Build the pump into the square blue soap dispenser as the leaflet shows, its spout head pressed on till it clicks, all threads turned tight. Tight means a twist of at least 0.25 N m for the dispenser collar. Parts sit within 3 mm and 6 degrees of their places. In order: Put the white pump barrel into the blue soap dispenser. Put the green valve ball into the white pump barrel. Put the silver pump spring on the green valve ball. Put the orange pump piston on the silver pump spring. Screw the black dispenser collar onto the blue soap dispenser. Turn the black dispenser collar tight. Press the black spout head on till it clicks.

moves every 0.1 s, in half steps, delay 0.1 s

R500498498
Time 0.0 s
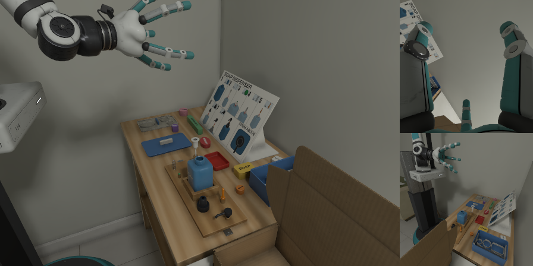C529 R485523419576507564565487425158t500410647i585472647m553573647r447573647l415472647e366448395

Ri502499499l498499499
Ri510497495l490497495
R498500498i519494489l481494489
Ri518494489l482494489
Ri516495489l484495489
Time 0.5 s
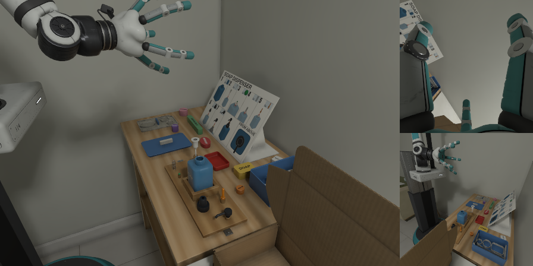C529 R485523419576507564565487425158t500410647i601467638m553573647r447573647l399467638e366448395

Ri511496491l489496491
Ri507498494l493498494
hold
hold
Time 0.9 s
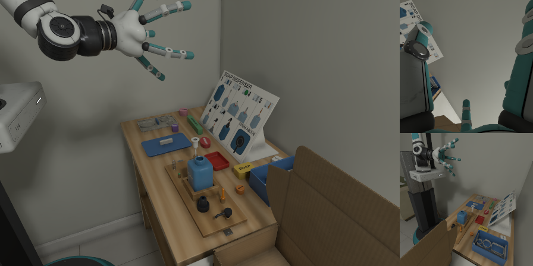C529 R485523419576507564565487425158t500410647i612464630m553573647r447573647l388464630e366448395

R498504500496498500500t500504500m498497500r502497500
R496514504488496503500t500507500m496494500r504494500
R493532511474494508500t500510500m494492500r506492500
R487548517461490511500t500510500m494492500r506492500
R487556519451486510500t500508500m494492500r506492500
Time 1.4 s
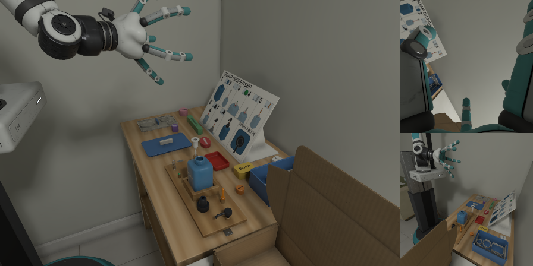C529 R484529421573519565568479430145t500419647i612464629m547565647r453565647l388464629e364448396

R487560519447482510500t500506500m494492500r506492500
R489562519446480508500t500505500m494491500r506491500
R491562521446480506500t500506500m494491500r506491500
R493560521448480504500t500507500m494491500r506491500
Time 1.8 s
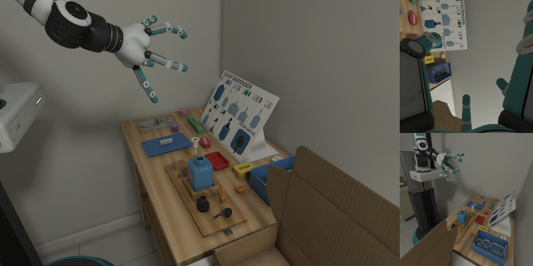C529 R481543426563547561577459452122t500428647i612464629m540555647r460555647l388464629e364448396

R493560521448478502500t500507500m493491500r507491500
R491560521448476500500t500508500m493491500r507491500
R494560523450474498500t500508500m493491500r507491500
R496560522452472495500t500508500m493491500r507491500
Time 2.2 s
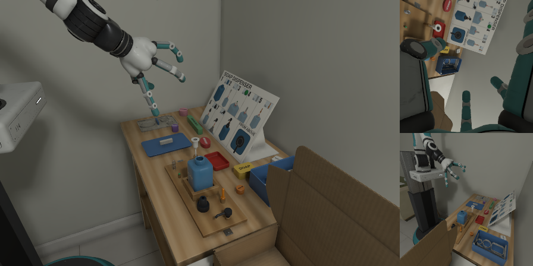C529 R479557430554569548583446484098t500438647i612464629m532544647r468544647l388464629e368448397

R496560522451472493500t500508500m493491500r507491500
R497560520451472491500t500509500m493491500r507491500
R497560520453470489500t500510500m493490500r507490500
R500560522455468489500t500510500m493490500r507490500
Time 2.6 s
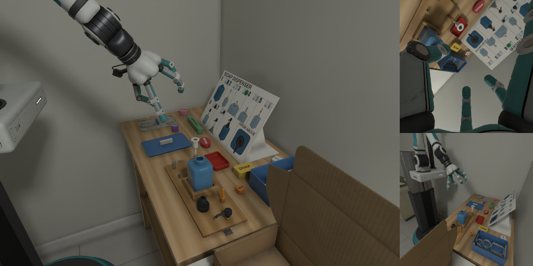C529 R479570435550580532578442523073t500448647i612464629m524533647r476533647l388464629e377449400

R500560522457468487500t500510499m497495499r503495499
R499548518467474488500t500511499m497496499r503496499
R499528510481484493500t500511500
R498514502490490497500t500502499m498497499r502497499
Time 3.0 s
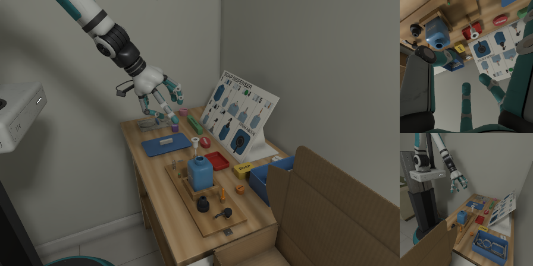C529 R479582439552583520565447554052t500462646i612464629m519526646r481526646l388464629e385452405

R498512498492494497500t500511496i496501503m493490496r507490496l504501503
R498512500492494497500t500502500i501500500m500500501r500500501l499500500
R500512504494492496500t500502501m502503501r498503501
R500510504494492496500t500499501i502499499m501502501r499502501l498499499
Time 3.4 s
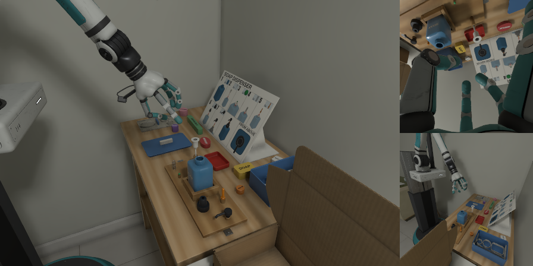C529 R479585440553583517562449560038t500470644i611464631m515520645r485520645l389464631e387452406

R500510502494492496500t500501501m502502501r498502501
R498510502494492496500
R498512502494494496500
R500524506487486493500i501500498l499500498
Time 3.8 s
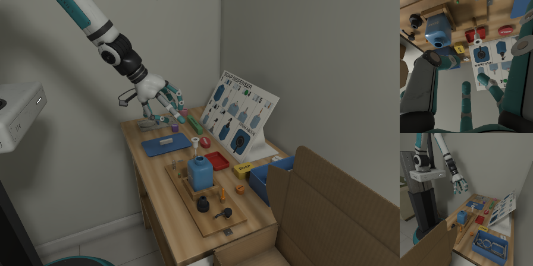C529 R479588441554583516556451567045t500469647i611464630m518524647r482524647l389464630e390454408

R507546516475472486500
R510558521471466482500i503499497l497499497
R512556521475468482500i502499498l498499498
R509544515481474483500
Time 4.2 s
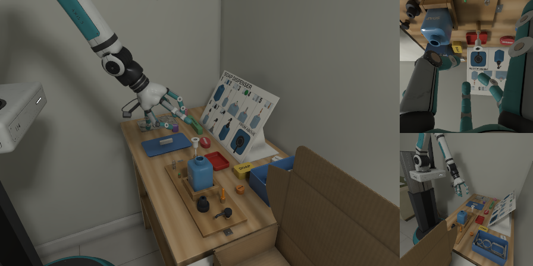C529 R481598445559580513536459584045t500469647i610464632m518525647r482525647l390464632e401460416

R505530510487480489500i503499497l497499497
R502516504494488494500
hold
R498500498500500498500
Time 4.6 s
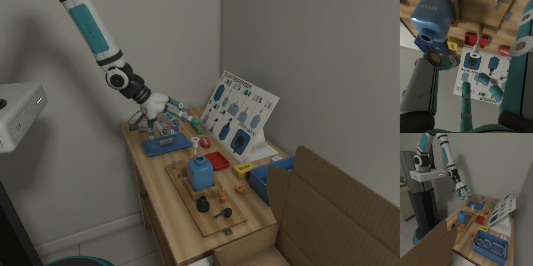C529 R483604447563576514523465591045t500469647i611464631m518525647r482525647l389464631e405463419

hold
R498498498500500500500
hold
hold
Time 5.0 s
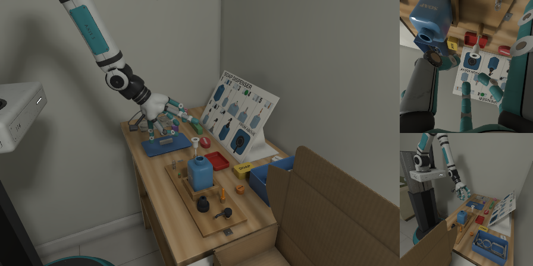C529 R483604447563576514522465591045t500469647i611464631m518525647r482525647l389464631e405463419

hold
hold
R500496494
hold
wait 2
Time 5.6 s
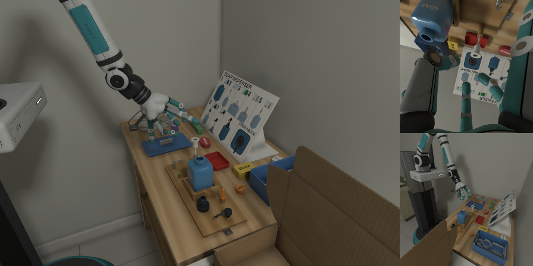C529 R483603447563576514523465591045t500469647i611464631m518525647r482525647l389464631e405463419

R498502500498496498500
R498508504496490494500
R503518508491482489500
R507526512489476485500
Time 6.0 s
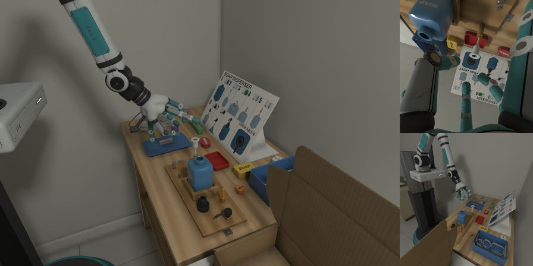C529 R483605448566574516514467593045t500469647i611464631m518525647r482525647l389464631e407465420

R513528515489472483500
R517528515491472481500
R519528513494472478500
R521528511497474480500
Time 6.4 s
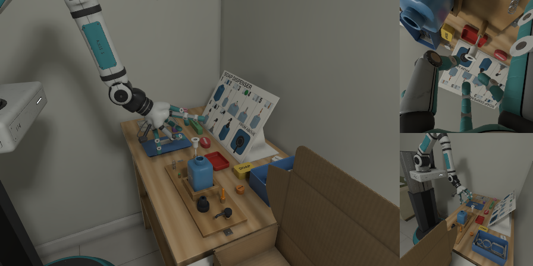C529 R487612452571565525491474596045t500469647i611464631m518525647r482525647l389464631e416473423

R519520507499480484500
R512512503501488490500
R504504502502494494500
hold
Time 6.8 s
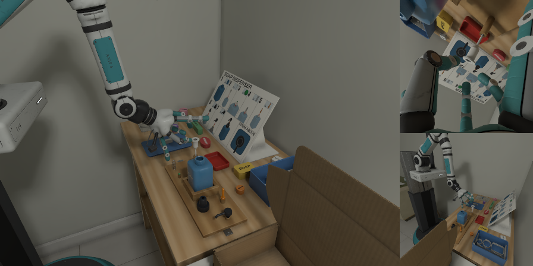C529 R490615454573560533478475594045t500469647i611464631m518525647r482525647l389464631e422479424

hold
hold
R508506501
R519514507
R525522508
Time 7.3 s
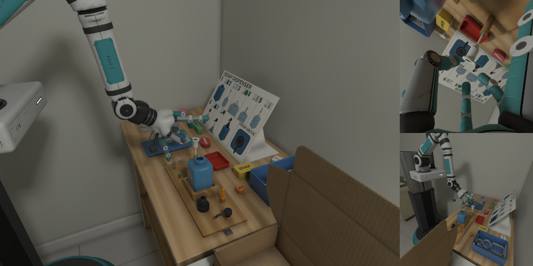C529 R492616455574559533478475594045t500469647i611464631m518525647r482525647l389464631e424481424

R527522508
R521516507
R512508505t500502500i502500498m498498500r502498500l498500498
R506504502t500505500m496496500r504496500
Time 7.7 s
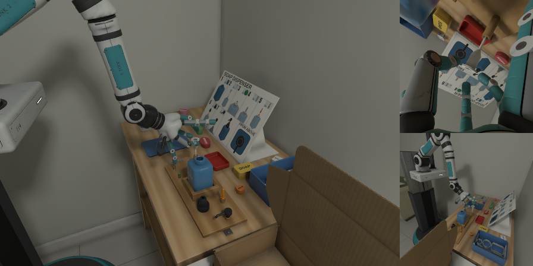C529 R497621457574559533478475594045t500469647i611464631m518525647r482525647l389464631e427485426

Rt500505500m496496500r504496500
Rt500505500m497495500r503495500
R500498498t500501499m499498499r501498499
Rt500505498i501499499m497496498r503496498l499499499
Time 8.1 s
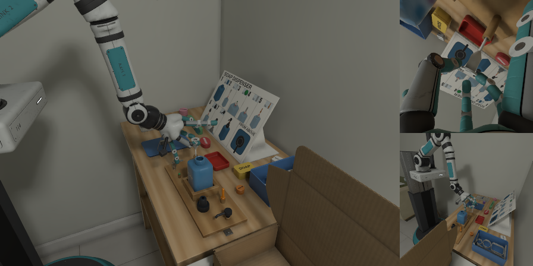C529 R498621457574559533478475594033t500475647i610465632m514520647r486520647l390465632e427486426

Rt500501500i503499497m499498500r501498500l497499497
R498496498m500499500
R498484498t500502499i501500499m498497498r501498499l499500499
R498466498t500507497i497501502m496494497r503496497l503501502
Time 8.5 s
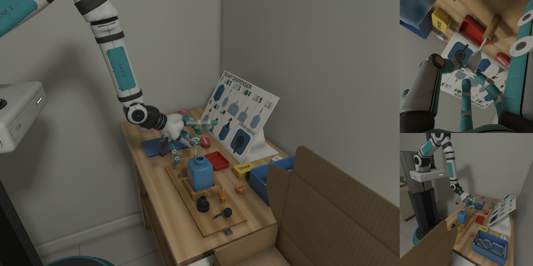C529 R498621457574559533478475594031t500476647i611464631m514519647r487518647l389464631e426485426

R498440496t500507496i494502505m496494497r504495497l506502505
R498422494t500507497i494502505m496494497l506502505
R501412484500504500500i496501503m496493497l504501503
R502414468500510500500t500505498i498500502l502500502
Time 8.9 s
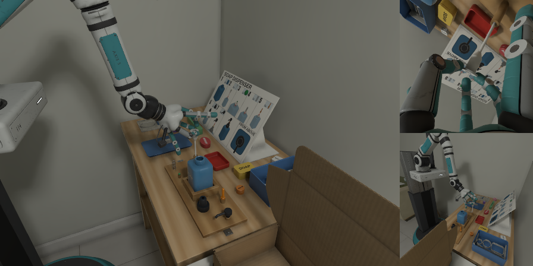C529 R498608457574559532479475594024t500479645i602467638m512519646r491513644l398467638e417473421

R504424446500514500500m497492497
R507434429500514500500
R508444417500516500500i498501501l502501501
R508452413500516500500i496501502m497491496r501499500l504501502
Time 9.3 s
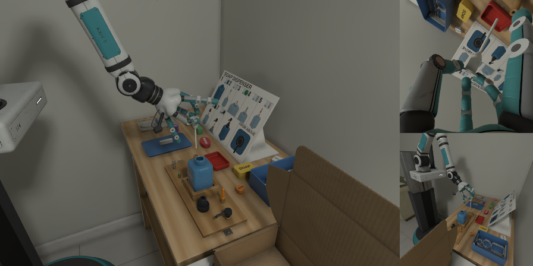C529 R499592444576559525488475596023t500479645i600467640m512519646r491512643l400467640e407463412

R508462413500514500500i496502503l504502503
R508472417500514500500i495502503l505502503
R506488437500510500500
R503500462500506500500i499500500l501500500
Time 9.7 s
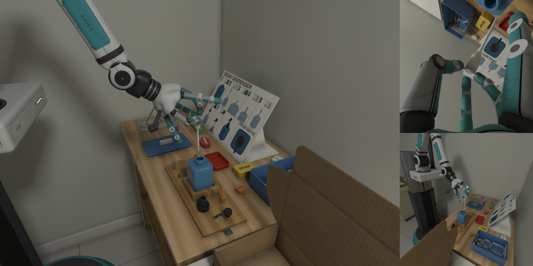C529 R501585427579560517498475597023t500479645i595469643m512518646r492512643l405469643e403459405

R501504482500504500500i499500500l501500500
Rt500505498i498500501l502500501
hold
Ri497501501l503501501
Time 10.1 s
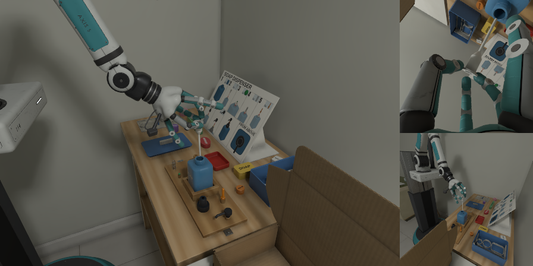C529 R502586423579560515500475597023t500479645i593470643m512518646r492511643l407470643e404460404

Ri499501500m497492497r499501500l501501500
R498498498t500505498i499501500m497493497l501501500
Ri499501501l501501501
R496498498
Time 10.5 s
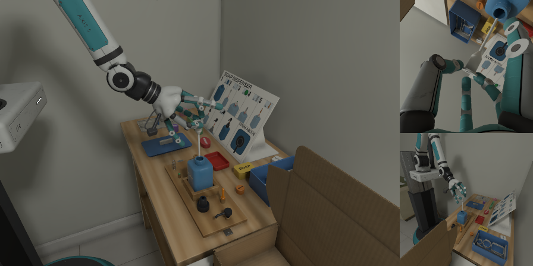C529 R502586423579560515500475597023t500478646i590471644m512518646r491512643l410471644e404459404

hold
Ri499500500l501500500
hold
hold
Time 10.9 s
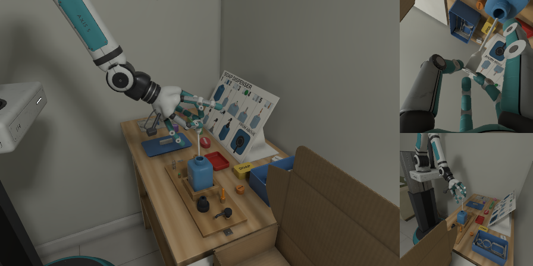C529 R502586423579560515500475597024t500478646i589471645m512518646r491512643l411471645e404459404

R500514500
R502532500498500500500
R502556498
R502572498
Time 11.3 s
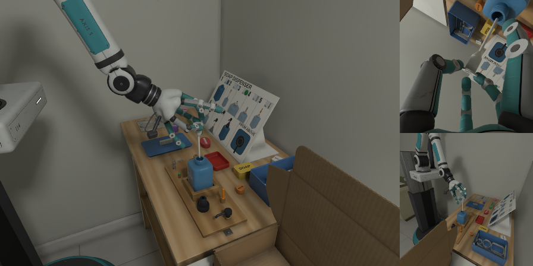C529 R502591424579560515500476597024t500478646i589471645m512518646r491512643l411471645e410463406

R500578498
R498576498
R498562498
R498550498500500502500m498492496
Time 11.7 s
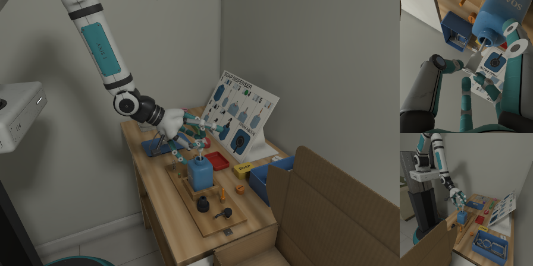C529 R502608424579560515500476597024t500478646i589471645m512518646r491512643l411471645e423474408

R498540498
R498536496t500504498m498494497
R498526498t500501499m499498499
R498516498t500499500m500501500
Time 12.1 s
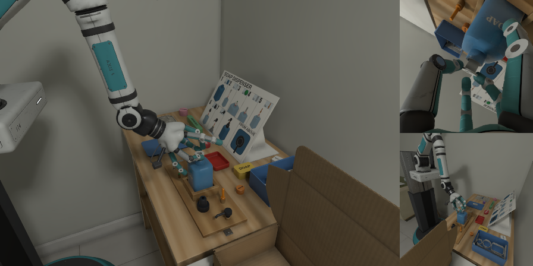C529 R503616424578561515500476597024t500478646i589471645m513518646r491512643l411471645e428480409

R498508498r499501500
R498502498m500501500
R498500498t500499500m501501500r499502500
Rt500497500m502502500r498503500
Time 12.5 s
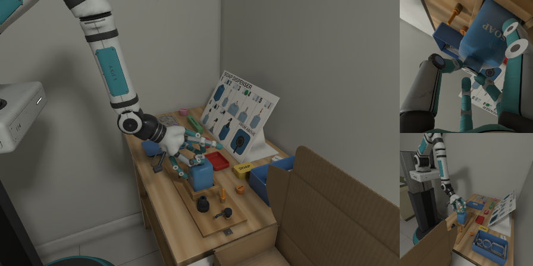C529 R502618424578561515500476597027t500477646i589471645m513520646r490513643l411471645e429482410

Rt500492500i508497496m504505500r494508501l492497496
Rt500492500i515495491m504505500r494509502l485495491
Rt500496500i516495490r494508502l484495490
R500494498i514496490r496505502l486495490
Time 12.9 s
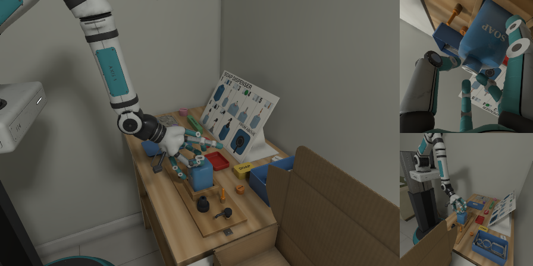C529 R502618424578561515500476597042t500469646i599468640m517524646r485521645l401468640e429482410

R498482498i510497492l490497492
R496466500498498504500
R483460513495490516500t500500501i504498497l496499497
R468466526492482527500m500499500
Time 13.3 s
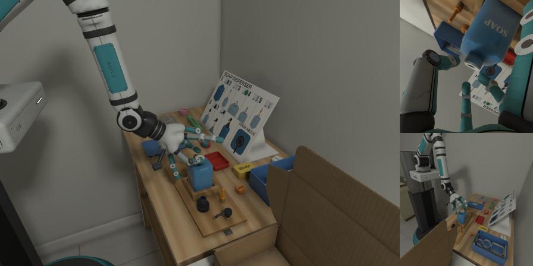C529 R502614424576563515500477597046t500469646i611464631m518525646r482524646l389464631e424475409

R455490537485476537500t500504500m498496500r502497500
R449518544479474544500t500508500m495493500r505494501
R453538543475474546500t500510500m494491500r506492500
R461548537473474544500t500510500m494492500r506492500
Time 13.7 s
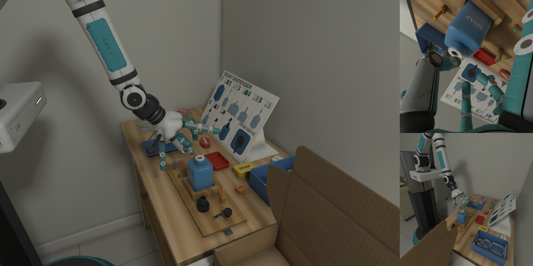C529 R492615433553583517488488598036t500474647i612463629m515521647r485521647l387464629e418470412

R466556531469474542500t500504498m498497498r502497498l501500501
R472562524467476540500t500501500m499499500r501499500l500500499
R479566520463478537500t500502500m499498500r502498500
R485564515462480535500t500502500m499499500r501499500l500500499
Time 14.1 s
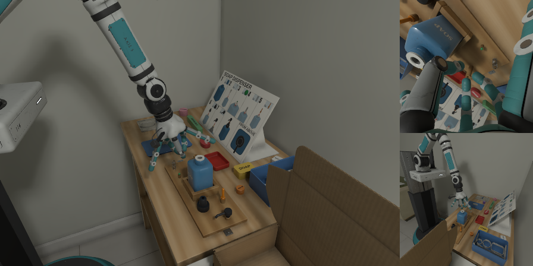C529 R484628438523597502471505595024t500480646i612463629m512516646r488516646l388464630e424480421

R490548507470484526500t500501500m500499500r500499500
R494532500481490515500m499500500r500499500
R498514498490496507500t500503499i499501501m498498499r502497499l497499497
Rt500501500i501500500m499500500r501500500l496499496
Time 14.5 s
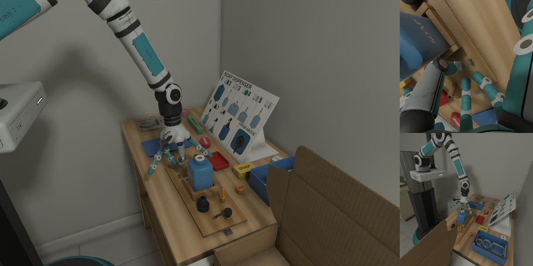C529 R483637440508598485460517590020t500482646i612463629m511515646r489515646l391465633e428488427

Rt500501500m500499500r501499500
Rt500504498i498501502m498497498r502497498l498499498
R498500498t500501500i499500500m501500500r499500500l496498496
R498512498t500498501i501500499m500500501r499501501
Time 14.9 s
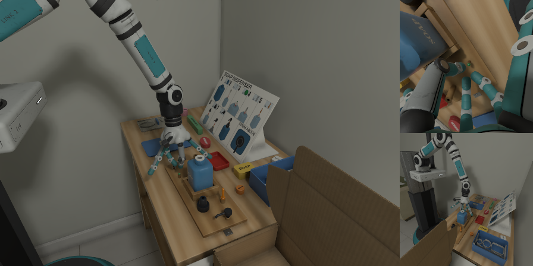C529 R483638440508598483459519589014t500486645i610464632m509513645r491512645l392465633e429490428

R498526496i503499497l496499496
R498536496i503499498l496499496
R498536496i504499496
R498528498i502499498
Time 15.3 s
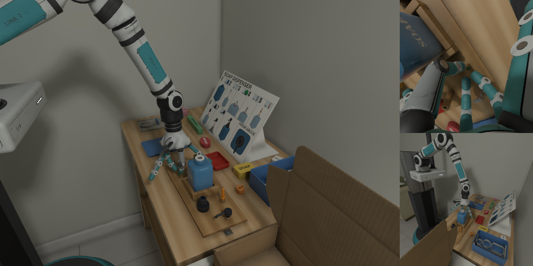C529 R482644440507598483459518589018t500483646i611464631m510513647r490514647l391464632e431493429

R498518498t500502500m499498500r501499500l497499497
R498510498t500505500m497496500r503496500
Rm497496500
Rt500505500m497495500r503496500
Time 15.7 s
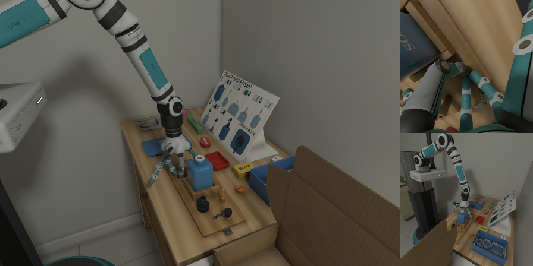C529 R482648439507598483459518589011t500487647i613463629m508511647r492511647l391464632e433497429

Rt500505500m497495500r503496500
Rt500505500m499499499r504496500
Rt500505500
Rt500503498i499500501m496495497r502497497
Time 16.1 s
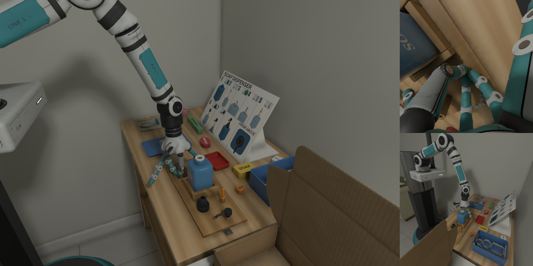C529 R482648440508598483459518589006t500491647i613463629m507509648r493509648l391464632e433497429

R498486498t500503497i497501503m495494497r503496496l500500499
R498468498i495502505l502501501
R500440498i495502505m497496498l502501502
R504418494r502498498
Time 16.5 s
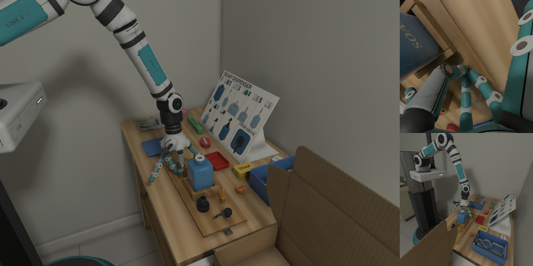C529 R482641440508598483459518589004t500490647i609465633m506508647r494508647l395466636e430492428

R515408483
R530412472t500505497i499500501l500500499
R545422461i499500501m496496497r503497498l501500501
R553430452m497496497l502500501
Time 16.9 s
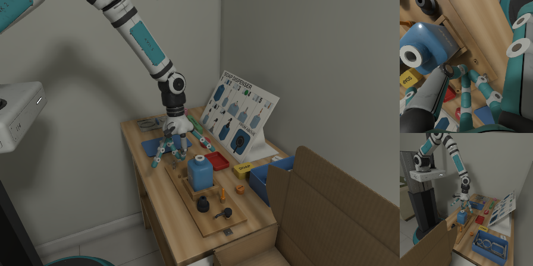C529 R488623435508598483459518589005t500490646i606466636m506508648r493509646l395466636e425481422

R556438448t500504498l504501503
R555446450m497496498l501500501
R543462463r503498499
R528476476
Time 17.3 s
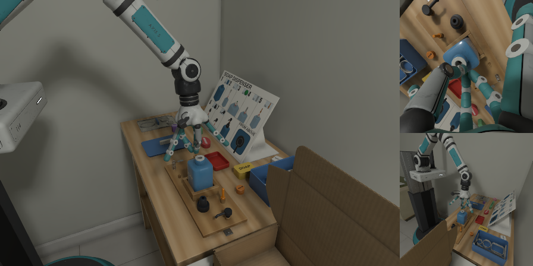C529 R500612425507598484459518589005t500490646i604466637m506508648r493509647l398467638e425479415

R511490487
R502496494
hold
hold
R500508498
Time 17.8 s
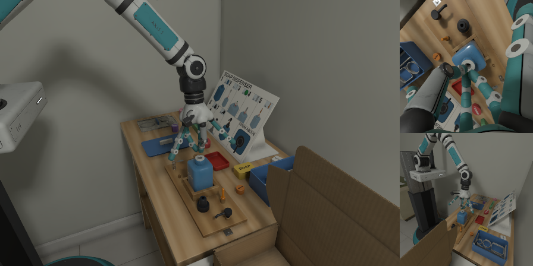C529 R502611424507598483459518589005t500490646i604466637m507508648r493509647l396466637e425479414

R500518498t500503498m498497498r502498498
R498522498t500501499m499499499r501499499
R498518498t500499500m500501500r500501500l499500500
R498510498m500501500
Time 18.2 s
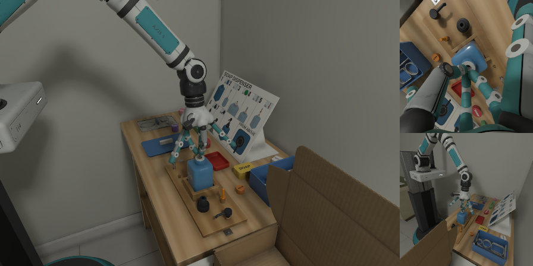C529 R502615424507598483459518589006t500490646i604466637m507508648r493509647l396466637e427481415

Rt500499500m501501500r499501500
R498500498t500499500m501501500r499501500l500500501
Rt500497500m502503500r498503500l502500501
Rt500494500i503499498m504506499r497505500l498499498
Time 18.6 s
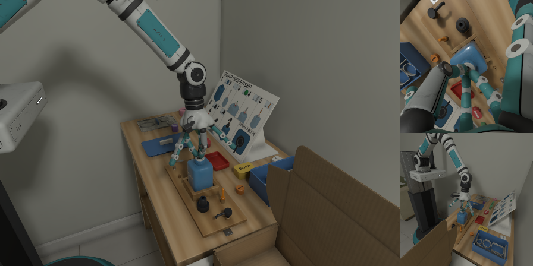C529 R502616424508598483459518589009t500488647i604466637m508510648r492510647l395466637e428482415

Ri505498495m503505499l495498496
Ri505498495m502503499r498502500l494498495
Ri506498495m500501500l490497492
R498496498
